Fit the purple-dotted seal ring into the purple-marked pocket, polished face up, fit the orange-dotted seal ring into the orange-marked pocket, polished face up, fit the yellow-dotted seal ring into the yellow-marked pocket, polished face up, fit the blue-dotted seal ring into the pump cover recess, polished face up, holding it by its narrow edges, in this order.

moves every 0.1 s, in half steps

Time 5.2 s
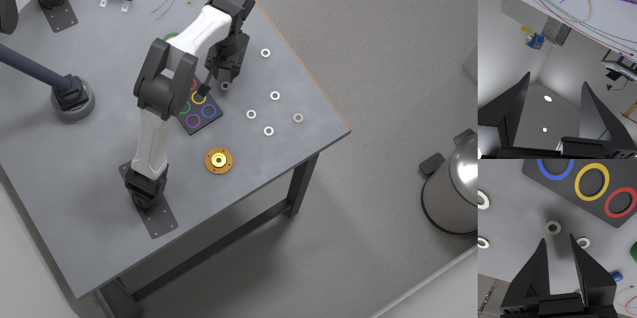C571 R498888435502600502402501521035 L431864527596522516478523595075

hold
R504506502500498498500
R504516494500500502500
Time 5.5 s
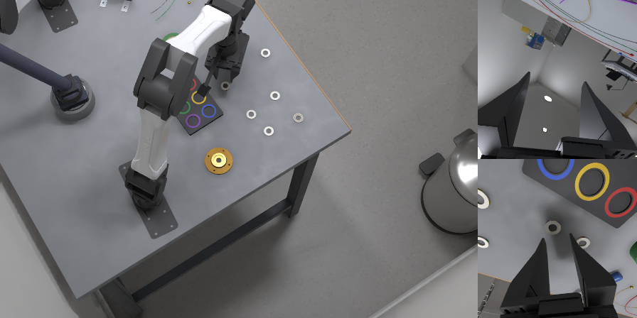C571 R498888435502600503402501521035 L431864527596522516478523595075

R505526486502500504500
R503528484502500506500
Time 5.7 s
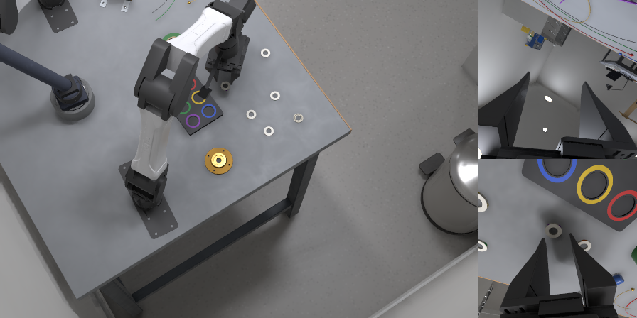C571 R498890434501600503402500521035 L431864527596522516478523595075

R503524486
R505514492502500502500
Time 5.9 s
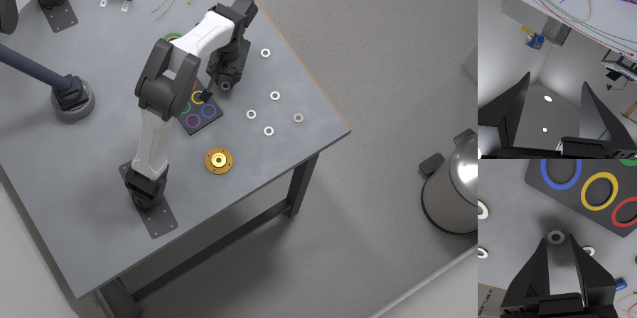C571 R498892433499600503402499522035 L431864527596522516479523595075

R502512496
R502508498
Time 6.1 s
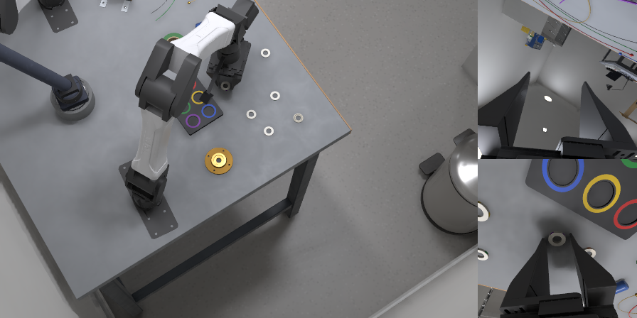C571 R499892432499600503402499522035 L431864527596522516478523595075

hold
hold
R500504500502500502495
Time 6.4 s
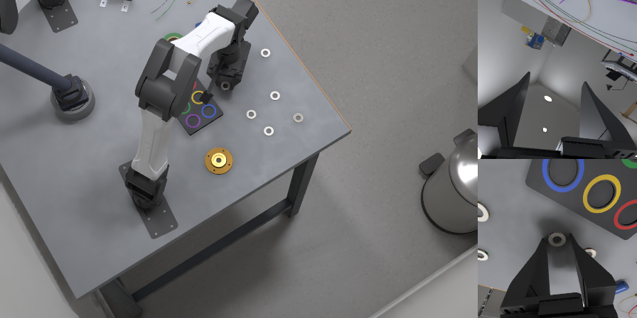C571 R499892432499600503402499522035 L431864527596522516478523595075

R498504500500500502487
R498504500500500500500
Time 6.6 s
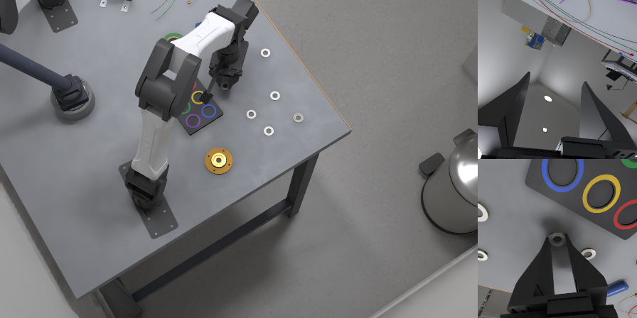C571 R498893432499600503402498522023 L431864527596522516478523595075

R500504500500500500497
R500504498
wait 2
R496482500500500498500
R490462495502502496500
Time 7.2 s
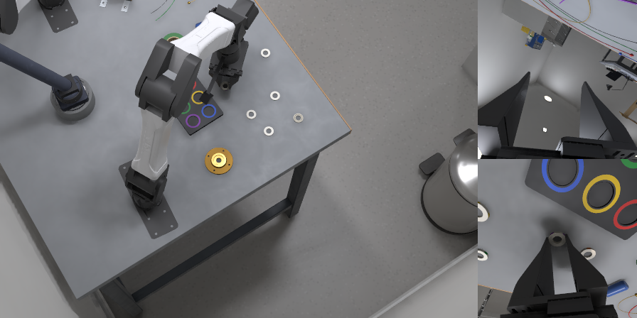C571 R498892432499600503402499522023 L431864527596522516478523595075

R478448472500506498500
R461444451500508498500
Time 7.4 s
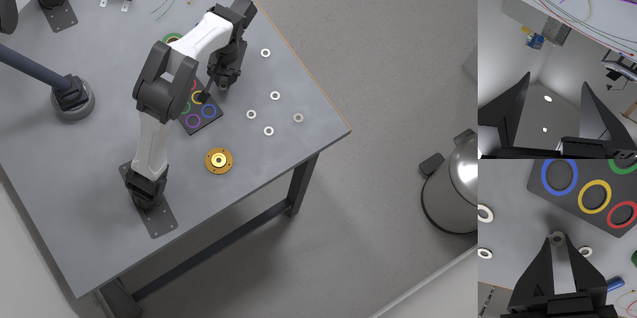C571 R497888430499600503403499523023 L431864527596522516479523595075

R446456436500510496500
R441472430500510494500
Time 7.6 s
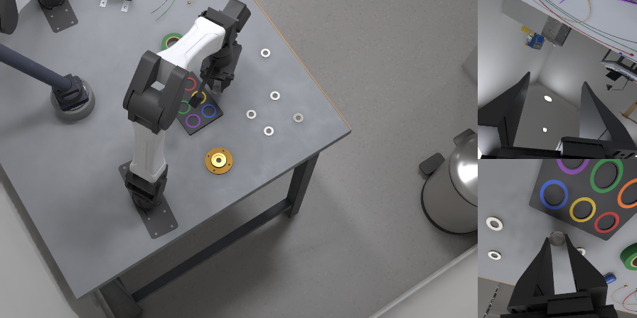C571 R493885427500600503403499525023 L431864527596522516478523595075

R439488424500512496500
R443500426500512498500
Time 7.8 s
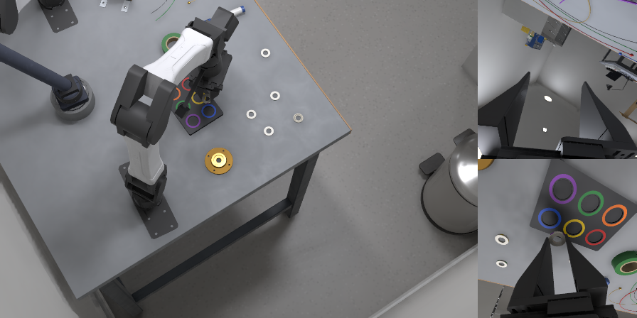C571 R486883418501600504404500529023 L431864527596522516479523595075

R456508443500510496500
R470514462500508496500
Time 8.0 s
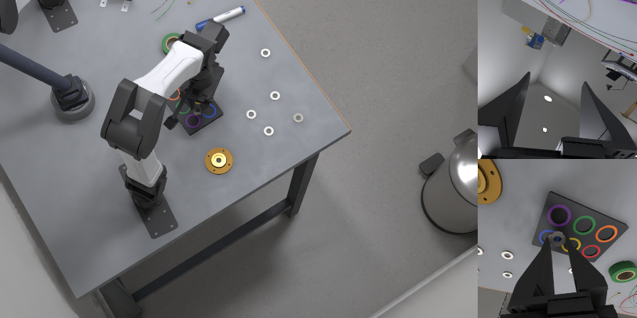C571 R481883411501600503406500533023 L431864527596522516478523595075

R483514481
R493512489
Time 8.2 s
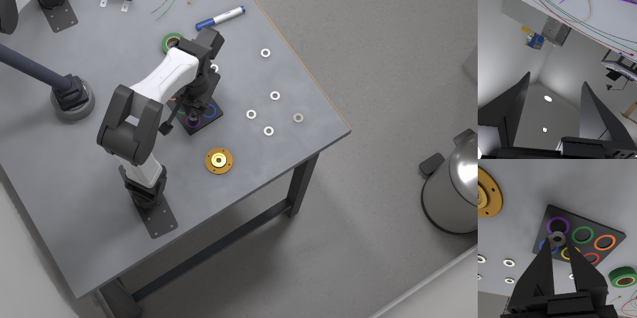C571 R480885409502600503406500534023 L431864527596522516479523595075

hold
hold
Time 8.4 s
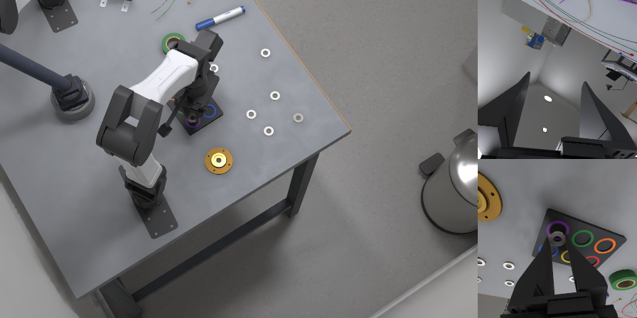C571 R479886408501600503406500534023 L431864527596522516478523595075

hold
R500516500500502498500
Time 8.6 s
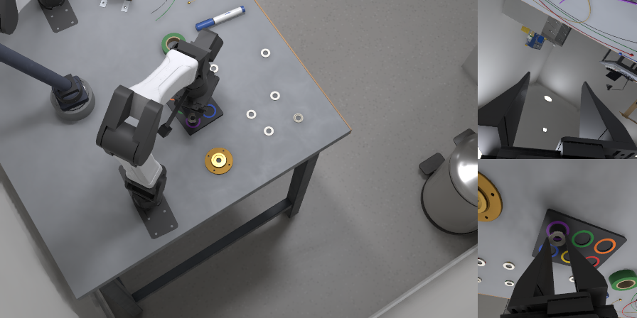C571 R479886408501600502406500534023 L431864527596522516478523595075

R498530500498502500500
R498532498498502500500
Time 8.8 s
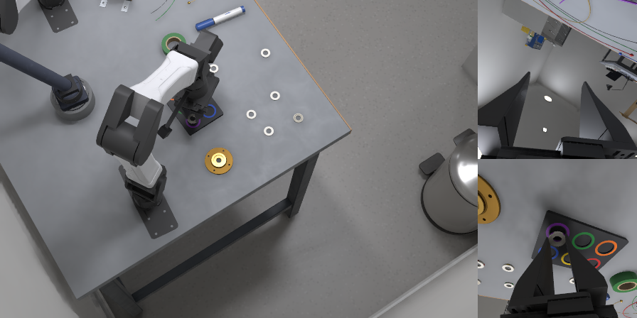C571 R479887408501600503406500535023 L431864527596522516478523595075

R500528498
R500520498498502500500
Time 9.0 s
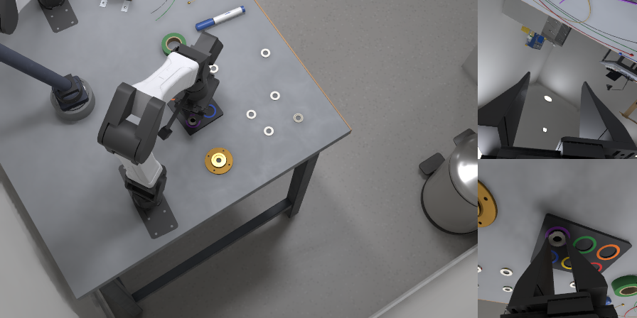C571 R479890408501600503406500535023 L431864527596522516478523595075

R500514498
hold
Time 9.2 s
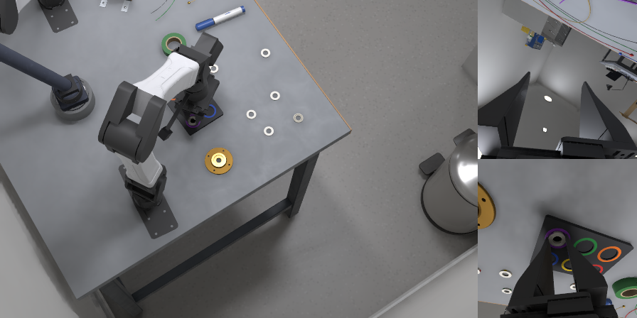C571 R479891408501600502406500535023 L431864527596522516478523595075

hold
hold
R500504500500502500505
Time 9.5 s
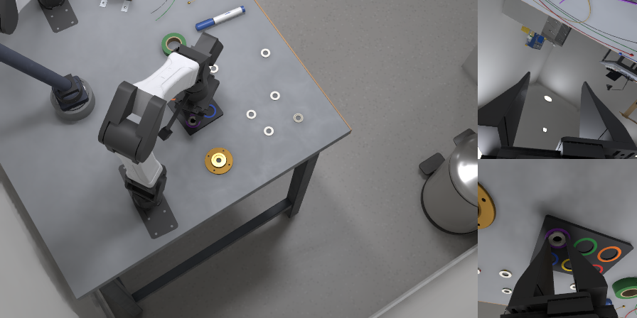C571 R479891408501600502406500535023 L431864527596522516478523595075

R502498502502500498500
R502498502
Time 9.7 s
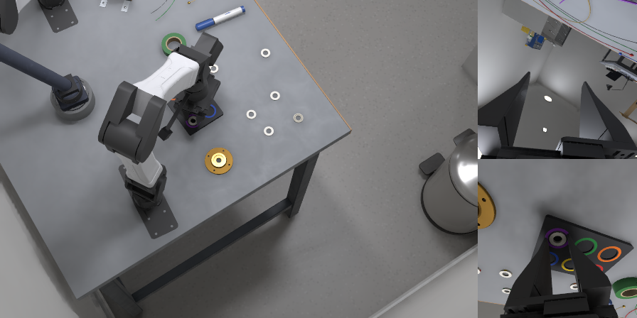C571 R479890408501600502406500535028 L431864527596522516478523595075

hold
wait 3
R499486508500500500500
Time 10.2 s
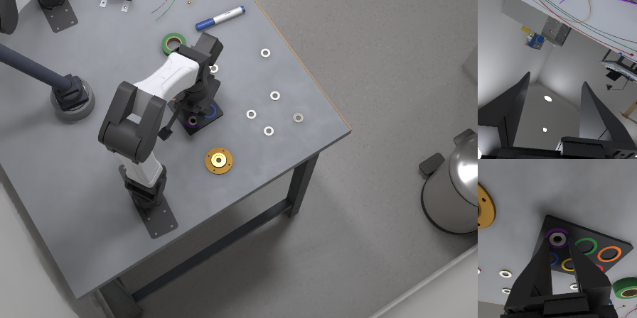C571 R479890408501600502406500535028 L431864527596522516478523595075

R499474518498500504506
R511464549
